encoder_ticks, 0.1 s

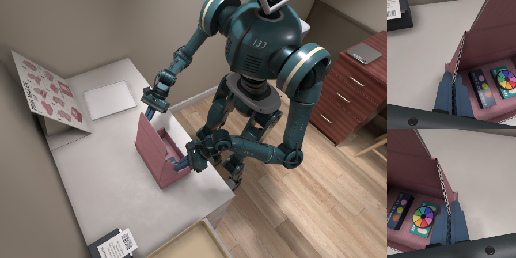R joints 15 24 -31 119 11 -73 16, 497 -125 162, 70 20 -68, 37 -92 12, 2. L joints 15 26 -27 116 22 -68 6, 510 132 164, 68 -30 -67, -48 -87 -10, 2. Torso joints 469. Base. Camera 737 460 977, -39 -44 -81, -79 61 5
2215,2324,1691,3397,2174,1219,2233,2,2218,2340,1744,3364,2294,1275,2114,2,469,0,0,2048

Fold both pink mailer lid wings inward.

2155,2244,1667,3402,1967,1219,2357,0,2145,2260,1734,3388,2086,1290,2240,0,469,0,0,2048
